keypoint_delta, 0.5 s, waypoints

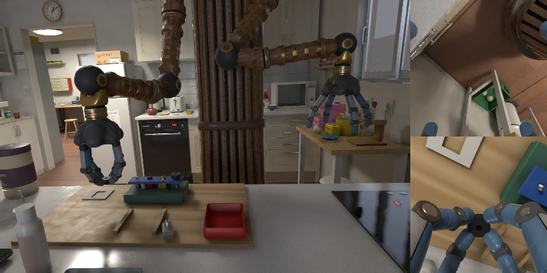R -309 269 692, 0 100 1, 91 0 -41, 24, tips 0 -22 177, 22 0 178, 0 22 177, -22 1 177. L 501 187 935, 0 100 0, -100 0 3, 195, tips 0 110 179, 110 0 179, 0 -110 179, -110 0 179. Camera 1231, -1 22 97, 100 5 0

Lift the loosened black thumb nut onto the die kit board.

R480551479532500510467500488t500510495i486502492m499486492r513500493 L500500500500500500500500500
